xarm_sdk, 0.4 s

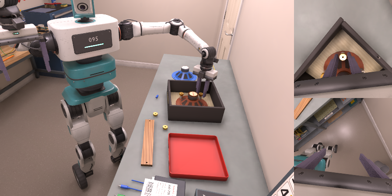R 297 -325 360, 0 0 -100, 0 -100 0, 128. L 460 510 57, 0 0 -100, 98 21 0, 34. Base. Camera 1123 -366 717, -68 49 -55, 57 82 2
right.set_servo_cartesian([297.1, -325.3, 360.2, -180.0, 0.0, -0.1])
right.set_gripper_position(850)
left.set_servo_cartesian([460.4, 509.6, 56.8, 179.8, -0.1, 102.4])
left.set_gripper_position(227)
base.move(0.0, 0.0, 0.0)

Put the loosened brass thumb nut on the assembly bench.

right.set_servo_cartesian([297.0, -325.1, 360.3, -180.0, 0.0, -0.1])
left.set_servo_cartesian([460.5, 509.3, 56.6, 179.9, -0.1, 47.2])
base.move(-0.3, 0.0, 0.0)
